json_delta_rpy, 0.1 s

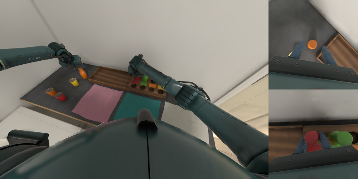R 623 38 59, 51 0 -86, 0 -100 0, 38. L 595 469 119, 48 18 -86, 36 -93 1, 58. Base. Head 6 52. Camera 104 7 530, 62 6 -78, 10 -99 0

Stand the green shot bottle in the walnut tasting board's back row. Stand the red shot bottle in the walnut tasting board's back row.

{"right": {"grip": 0.31}}
